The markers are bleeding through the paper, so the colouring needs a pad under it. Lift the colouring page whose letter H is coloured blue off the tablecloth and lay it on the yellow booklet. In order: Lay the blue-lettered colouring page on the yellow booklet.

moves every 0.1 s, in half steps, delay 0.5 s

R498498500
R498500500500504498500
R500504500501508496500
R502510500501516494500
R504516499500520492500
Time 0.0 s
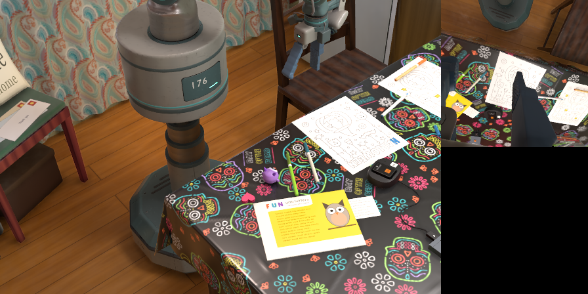C543 R553762613500600500580500560090e501620636

R504522501500524490500
R504524501501528487500
R506524501501530485500
R506524501499532486500
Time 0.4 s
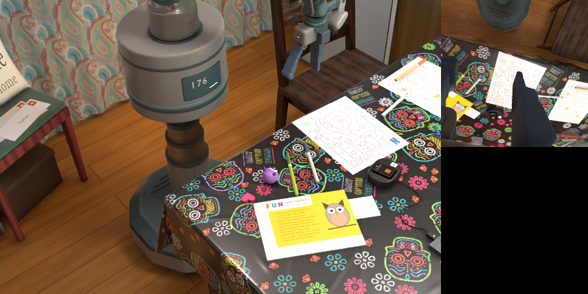C543 R554763613502600501584498555090e502621635

R508524500499534486500
R506526501499534486500
R508524500499534486500
R506524501499536486500
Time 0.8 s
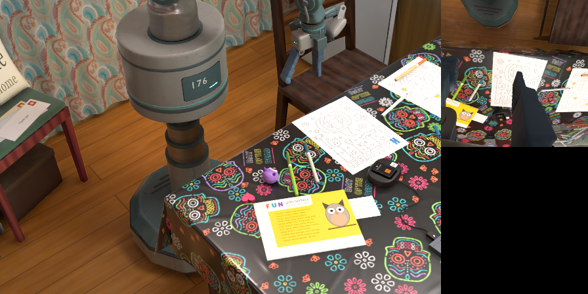C543 R555768613510599500592491538090e504622634

R509524502499536486500
R506524501497536486500
R506524501497536486500
R506524501497536486500
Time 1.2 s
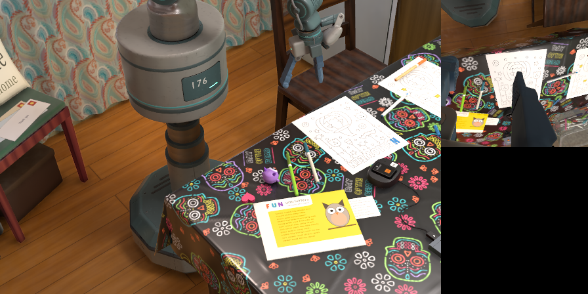C543 R557774612519598495597482515090e507625633

R508524500497536486500
R506524501497536486500
R506524501497534486500
R506524501495534487500
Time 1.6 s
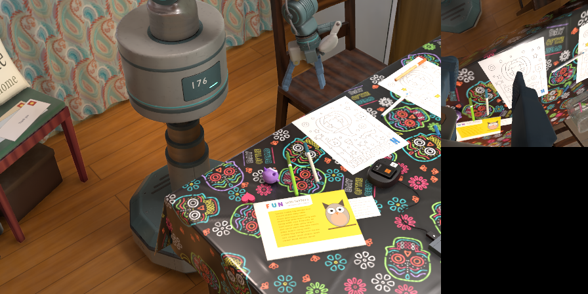C543 R559780612526596487596473489090e512628633

R508526500495534487500
R508524500495536487500
R508524500495534487500
R506524501495532487500
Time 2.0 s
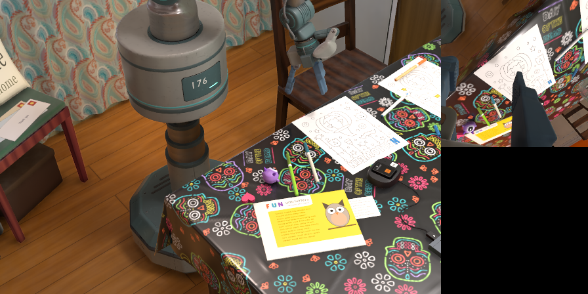C543 R561785612530593478587464466090e518633635

R506526501495530487500
R506526501497530486500
R506524501497528488500
R506522501495524489500
